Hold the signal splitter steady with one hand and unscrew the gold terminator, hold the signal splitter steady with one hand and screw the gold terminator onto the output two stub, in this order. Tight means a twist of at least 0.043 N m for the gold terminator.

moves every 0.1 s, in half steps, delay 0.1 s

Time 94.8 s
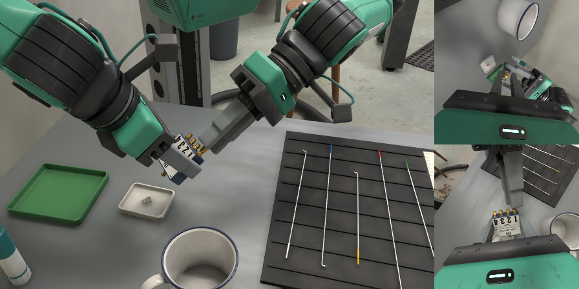C539 R485584350551582526545500411054e383515387 L492577348426557463460420456018e577564448

L500498503418562458500
L500498503422558462500
L500496503450538475500
hold
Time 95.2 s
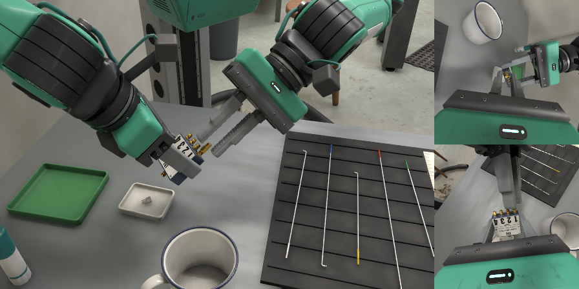C539 R485584350551582526545500411054e383515387 L492577348427557463432435535018e577565448

hold
L502498504500500500500
hold
L500498503
L500498503500500500482
hold
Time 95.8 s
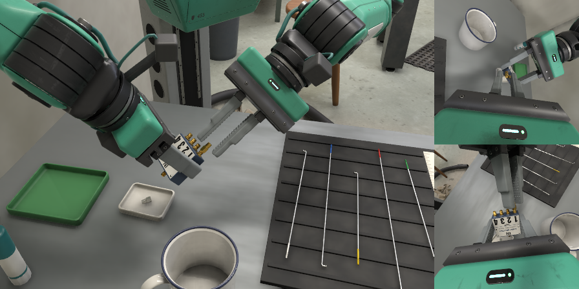C539 R485584350551582526545500411054e383515387 L492577348427557463432438539018e577565448

hold
hold
L500498503506496502500
L500498503532474518500
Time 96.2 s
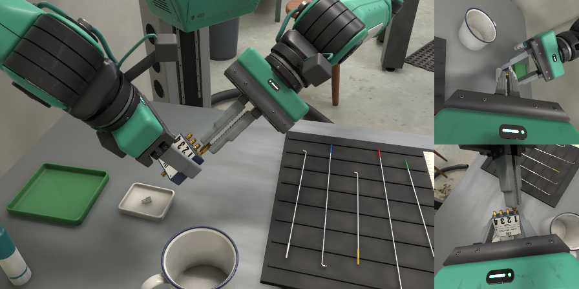C539 R485584350551582526545500411054e383515387 L492577348427557463432438539005e577565448

L500496503560452531500
L502496504575442536500
L499496504576440537500e493500496
L499498504578440541500
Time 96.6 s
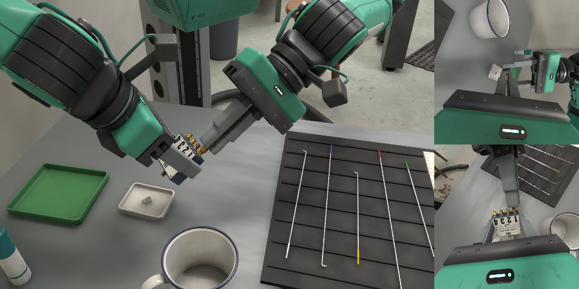C539 R485584350551582526545500411054e383515387 L492577348427557463445419483005e577564448

L500498503578440541500
L500496503579440540500
L500496503578440538500
L499496504577440540500
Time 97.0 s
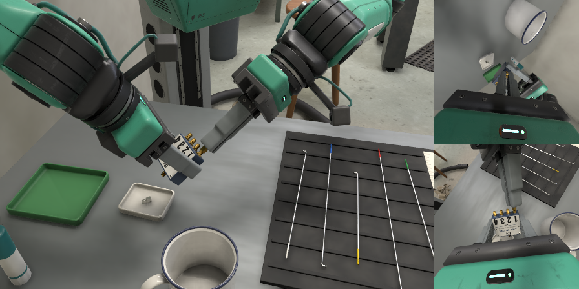C539 R485584350551582526545500411054e383515387 L492577348427557463489437423005e577563448

L500496506577440540500
L502496504577440540500
L500496503578440538500
L500498503579440540500
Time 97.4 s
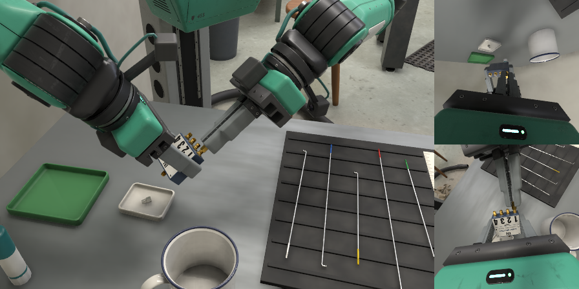C539 R485584350551582526545500411054e383515387 L492577348427557463540493409005e578562448

L500496503577440540500
L500496503577438540500
L500496503578440538500
L500496503578440538500
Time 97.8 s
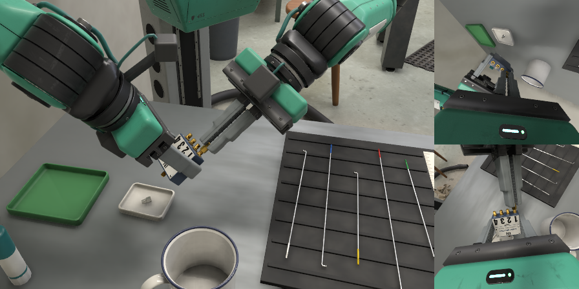C539 R485584350551582526545500411054e383515387 L492577348427557463567553449005e579561448

L500498503578440538500
L502498504577438540500e498502499
L502496504577438540500
L500496503578440538500
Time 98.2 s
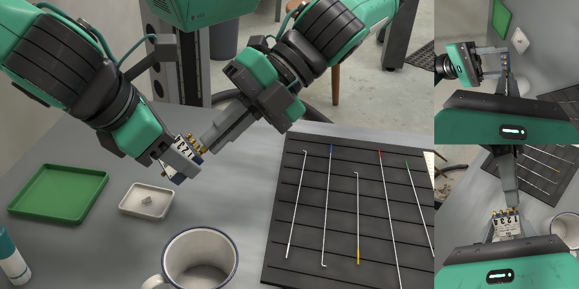C539 R485584350551582526545500411054e383515387 L492577348427557462554582518005e580560448

L500496503579440540500
L500498503579440540500
L502498504577440540500
L502496504578440538500
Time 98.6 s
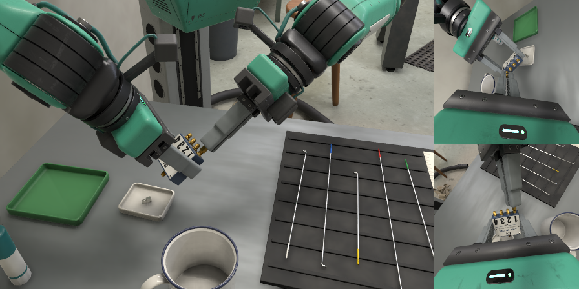C539 R485584350551582526545500411054e383515387 L492577348427557463516567573005e580558448

L502496504578440538500
L500496503579440540500
L500498503577440540500
L500498503577440540500
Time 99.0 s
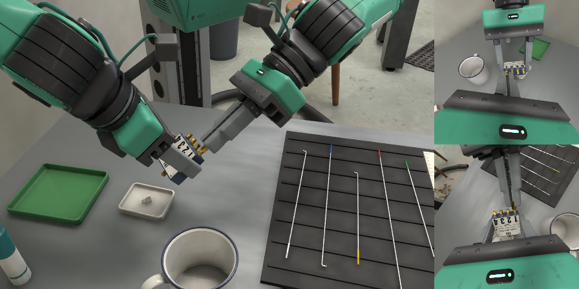C539 R485584350551582526545500411054e383515387 L492577348427557463458505591005e581555448

L502496504572444536500
L502496504547464522500
L502496504
L503496505
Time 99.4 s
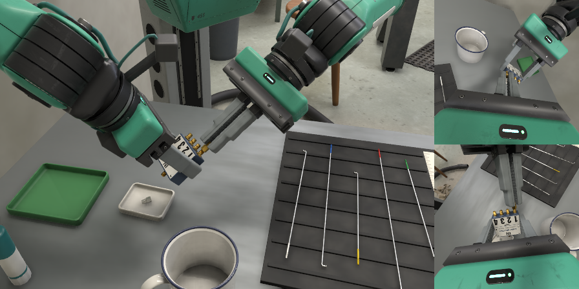C539 R485584350551582526545500411054e383515387 L493577348427557463436460565005e582552448

L505494507
L505494507
hold
hold
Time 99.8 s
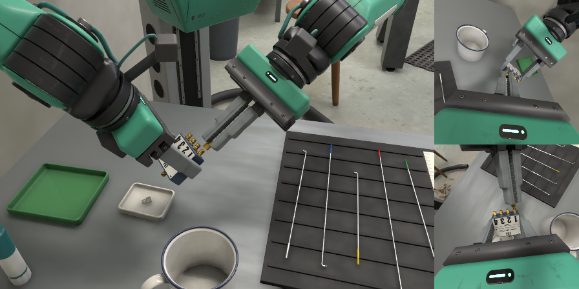C539 R485584350551582526545500411054e383515387 L493577349427557463436460565005e583552448

hold
L496498507497502500500
L494498513496504499500
L493498518
L494498516
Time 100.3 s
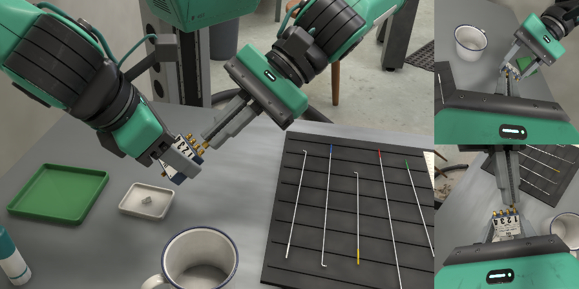C539 R485584350551582526545500411054e383515387 L492577350426557463437462567005e584552449

L495498512498500499500
L498498506
L496500502
L494502500
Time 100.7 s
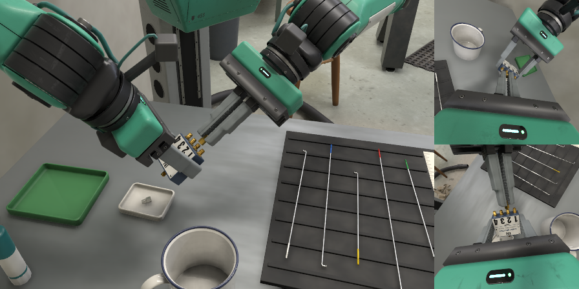C539 R485584350551582526545500411054e383515387 L492577351427557463436463567005e584552449

hold
L499498502
L499498502
hold
hold
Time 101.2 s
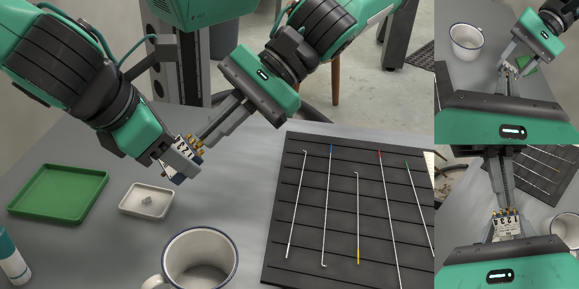C539 R485584350551582526545500411054e383515387 L491577351427557463436463568005e584552448

L499498504468524485500
L499498504435550468500
L499498502422560462500
L499500502422560462500
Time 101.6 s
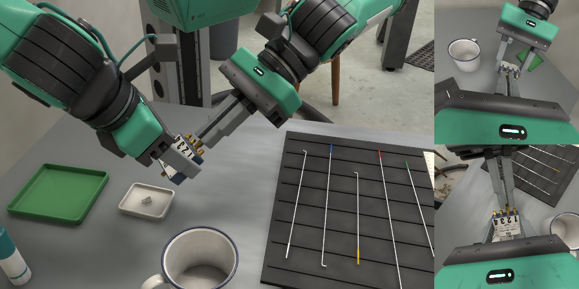C539 R485584350551582526545500411054e383515387 L491577351427557463457503590005e583554449

L499500502422560462500
L499498504421560460500
L500498503419560462500
L499498502419560462500
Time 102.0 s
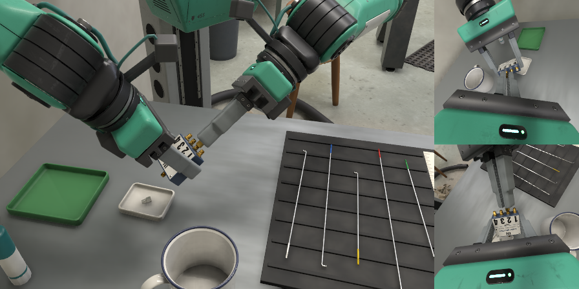C539 R485584350551582526545500411054e383515387 L491577351427557463507561579005e582557449

L499500502422558462500
L499498502422558462500
L499498502422560462500
L499498502422560462500
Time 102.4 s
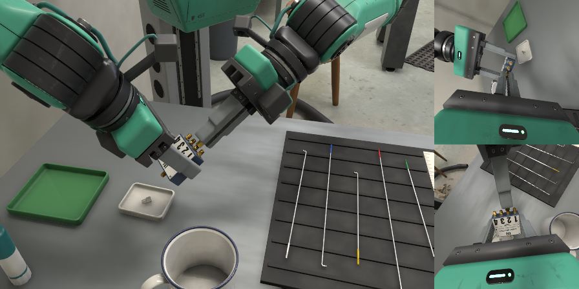C539 R485584350551582526545500411054e383515387 L491577351427557463553582522005e581559449

L499498502424558463500
L499498502421558463500
L499498502419560462500
L499498502422560462500
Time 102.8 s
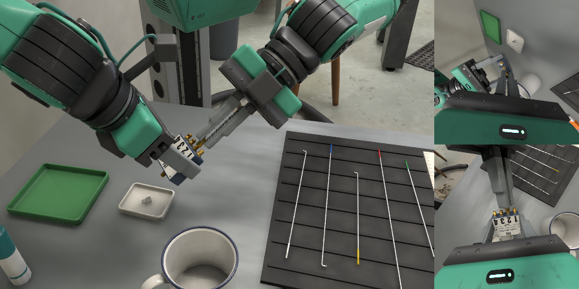C539 R485584350551582526545500411054e383515387 L491577351427557463568556452005e581561449

L499498502422560462500
L499498502421558463500
L499498502419560462500
L499498502422560462500
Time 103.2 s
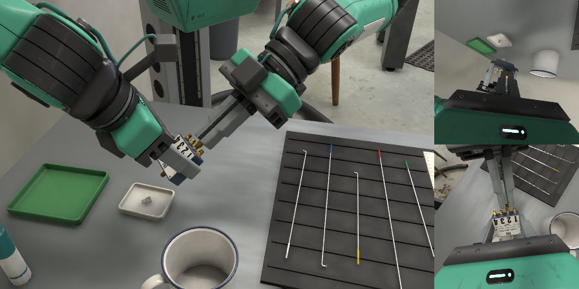C539 R485584350551582526545500411054e383515387 L491577351427557463543497410005e580563449

L499498502422560462500
L497498503422558462500
L497498503421560463500
L499498502422560462500
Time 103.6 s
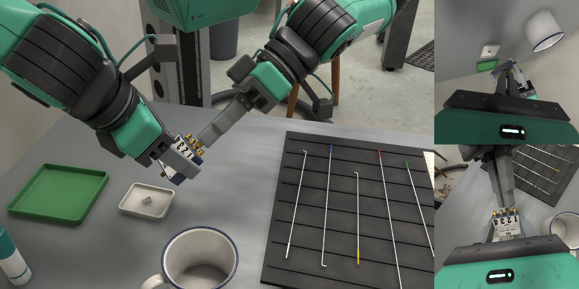C539 R485584350551582526545500411054e383515387 L491577351427557463494440420005e580563449

L500498503422560462500
L500496503422560462500
L500496503422560462500
L500496503422560462500
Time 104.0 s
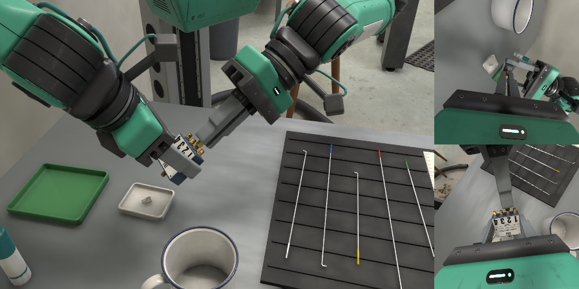C539 R485584350551582526545500411054e383515387 L491577351427557463452418469005e579564449

L502496504421560463500
L502496504427556466500
L502496504453536478500
L502496504484512491500
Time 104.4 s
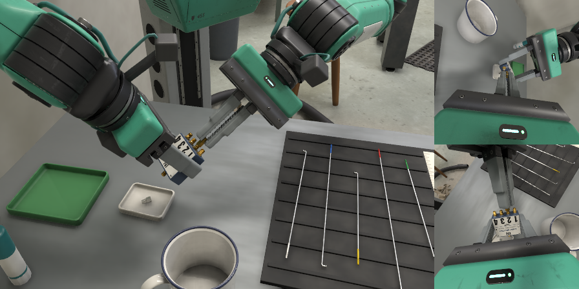C539 R485584350551582526545500411054e383515387 L491577351426557463432437537005e579565449

hold
hold
L502496504500500500513
hold
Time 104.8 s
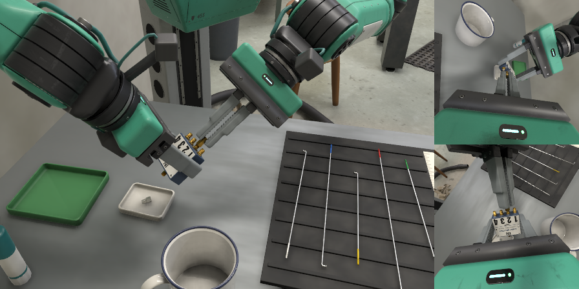C539 R485584350551582526545500411054e383515387 L491577351427557463432438539009e579565449

hold
L500498503
L500498503518486510500
L500498503549460526500
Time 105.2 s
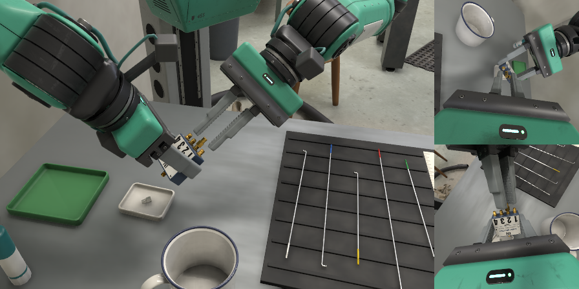C539 R485584350551582526545500411054e383515387 L491577351427557463432434532018e579565449

L500498503572444536500
L500498503581438541500e493504499
L500498503581438541500
L500498503581438541500
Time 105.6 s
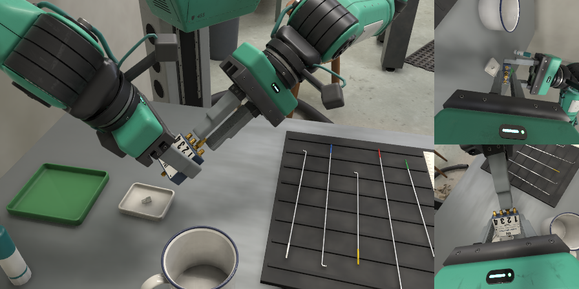C539 R485584350551582526545500411054e383515387 L491577351427557463456418463018e579565449

L500496503582436539500
L500498506581438541500
L500498506581436541500
L500498503581436541500
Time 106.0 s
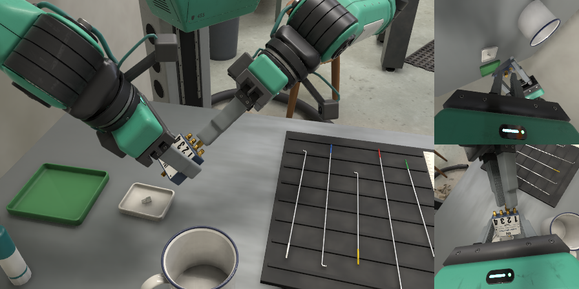C539 R485584350551582526545500411054e383515387 L491577351427557463508452412018e580564449

L500496503581438541500
L500498503581438541500
L500498503581438541500
L500498503581438541500
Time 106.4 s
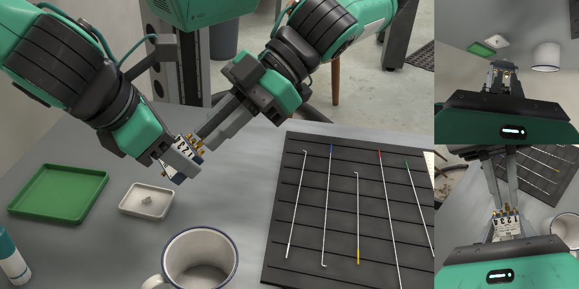C539 R485584350551582526545500411054e383515387 L491577351427557463554517418018e580562449

L502498504582436539500
L502496504579438540500
L500496503581438541500
L499498504581438541500e494500498
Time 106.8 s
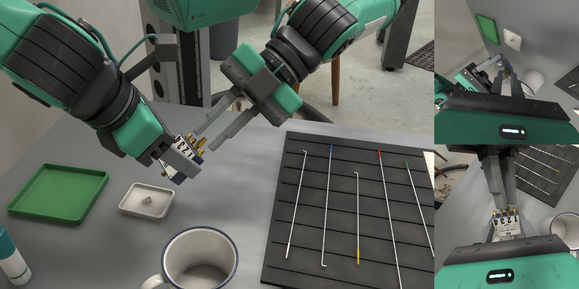C539 R485584350551582526545500411054e383515387 L491577351427557463567570476018e581561449

Re504504495 L499498504582436539500
L499498504582436539500
L500498503581438541500
L500498503581438541500
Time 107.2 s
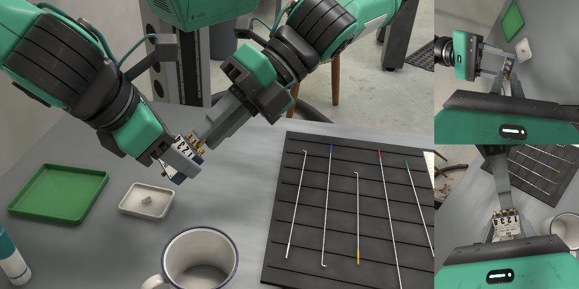C539 R485584350551582526545500411054e383515387 L491577351427557463536579549018e581560449

L502496504581438541500
L500496503581436541500
L500498503581438541500
L500498503582438542500
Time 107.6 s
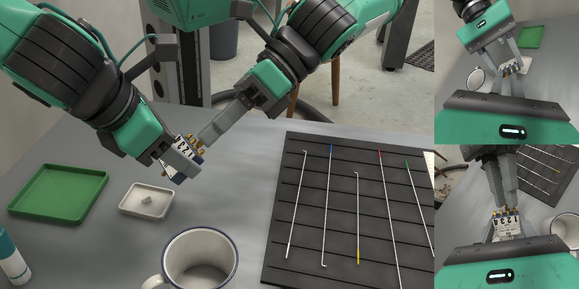C539 R485584350551582526545500411054e383516387 L491577351427557463482537591018e582557449

L502498504582438539500
L502498504582438539500
L500496503563452531500
L500498503531476516500
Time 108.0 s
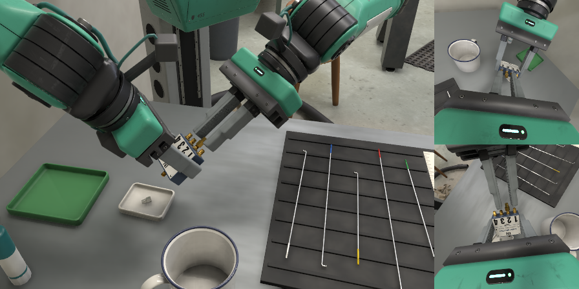C539 R485584350551582526545500411054e383516387 L491577351427557463442476578018e583554449

hold
hold
hold
L500496503500500500482
hold
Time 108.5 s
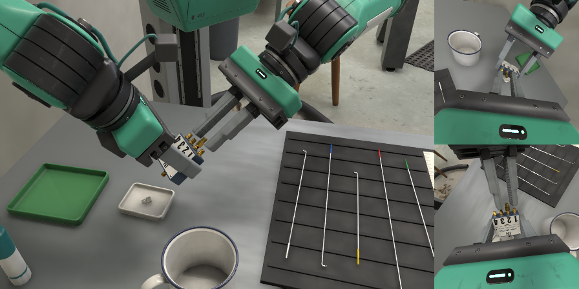C539 R485584350551582526545500411054e383516387 L491577351426557463441473576016e583554449

hold
hold
L500498506481514491500
L500498506450538475500
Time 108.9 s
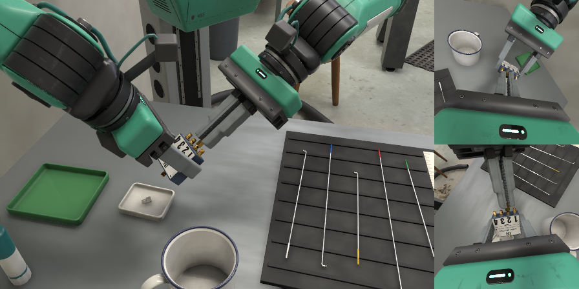C539 R485584350551582526545500411054e383516387 L491577351427557463441474577005e583554449

L500498503428554464500
L500498503422560462500
L500498503421562460500
L500498503419562459500
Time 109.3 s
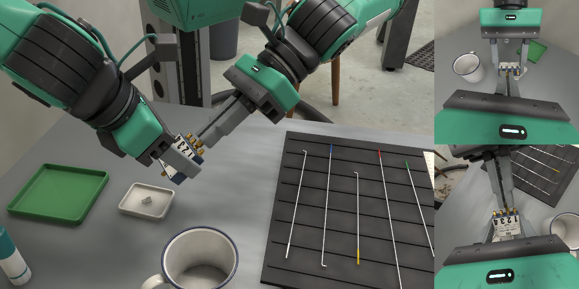C539 R485584350551582526545500411054e383516387 L491577351426557463477531592005e582557449

L500498503421560460500
L500498503419560462500
L500498503419560462500
L500498503419562459500
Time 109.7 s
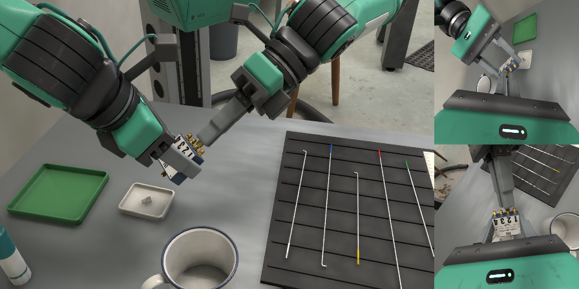C539 R485584350551582526545500411054e383516387 L491577351426557463530577557005e582559449

L500496503421560460500
L500496503419560462500
L500498503419560462500
L500498503419562459500
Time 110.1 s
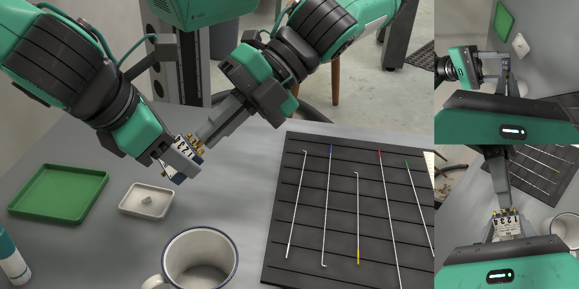C539 R485584350551582526545500411054e383516387 L491577351427557463562578496005e581560449

L500498503419562459500
L500496503419560462500
L500496503419560462500
L500496503419562462500
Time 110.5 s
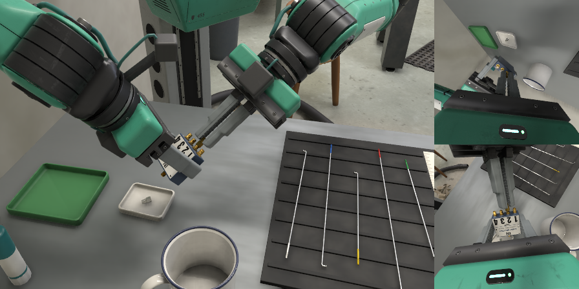C539 R485584350551582526545500411054e383516387 L491577351427557463560527424005e580562449

L500498503421562460500
L500498503419560462500
L500496503421560463500
L500496503421562460500
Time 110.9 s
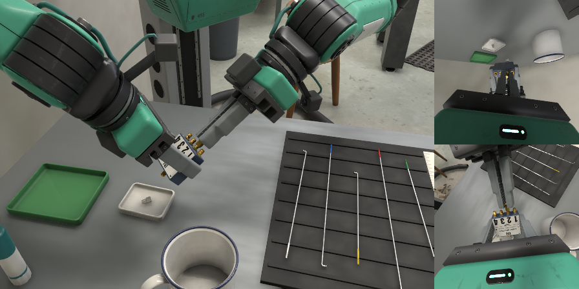C539 R485584350551582526545500411054e383515387 L491577351427557463518463409005e580563449

L500496503419562459500
L500498503419560462500
L500498503419562462500
L500498503421562460500
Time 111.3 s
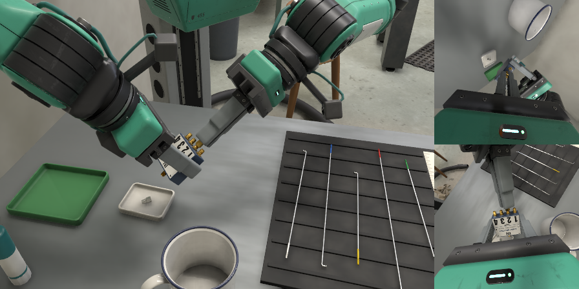C539 R485584350551582526545500411054e383516387 L491577351427557462471424441005e579564449

L500496503421560460500
L500496503419562462500
L500498503432552468500
L500498503454534476500
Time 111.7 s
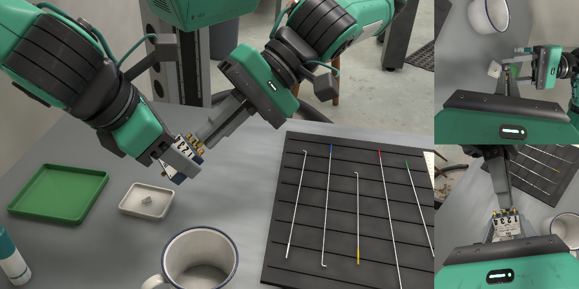C539 R485584350551582526545500411054e383515387 L491577351426557463434427520005e579565449

L500496503475518486513
hold
L500498503497502500500
hold
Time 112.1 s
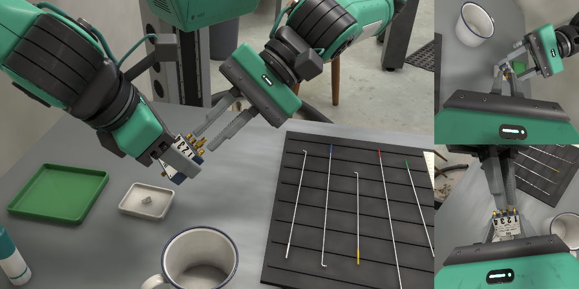C539 R485584350551582526545500411054e383516387 L491577351427557463432438539018e579565449

hold
hold
L499496504534474516500
L500496503566448534500
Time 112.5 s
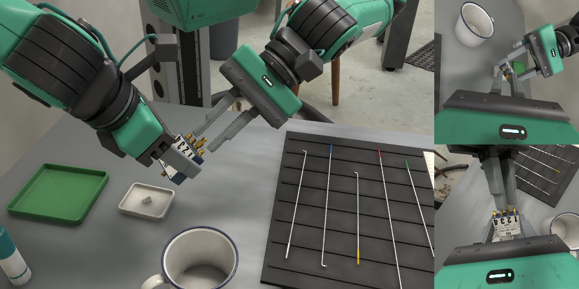C539 R485584350551582526545500411054e383516387 L491577351427557463432436536018e579565449

L502498504581438541500e494504498
L502498504581438541500
L500498503581438541500
L500496503581438541500
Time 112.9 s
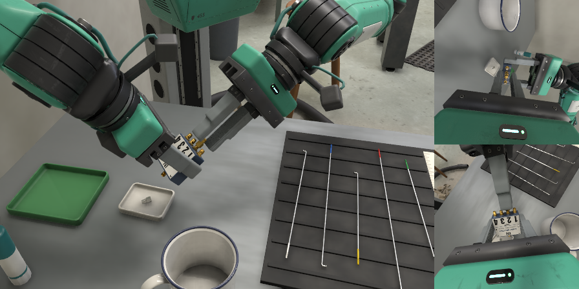C539 R485584350551582526545500411054e383516387 L491577351427557463455418463018e579565449

L500498503582436539500
L500498506581438541500
L500498506581438541500
L502498504581438541500
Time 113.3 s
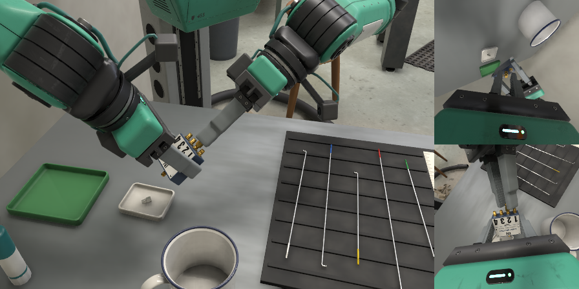C539 R485584350551582526545500411054e383516387 L491577351426557463508452412018e580564449

L500496503582436539500
L500498503579438540500
L500498503581438541500e494502498
L500498503581438541500
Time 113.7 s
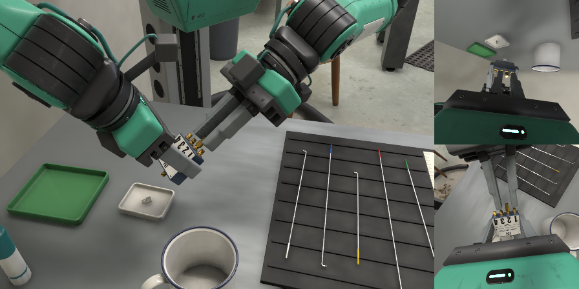C539 R485584350551582526545500411054e383516387 L491577351427557463555517418018e580563449

L500496503581438541500
L502496504582436539500
L502498504581438538500
L499498504581438541500
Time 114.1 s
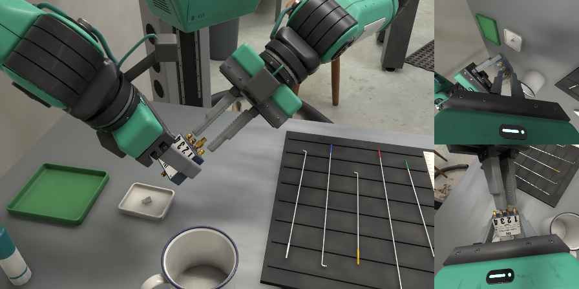C539 R485584350551582526545500411054e383516387 L491577351427557463567570476018e581561449

L500498503581436541500
L500498503579438540500
L500496503581438541500
L500496503581438541500
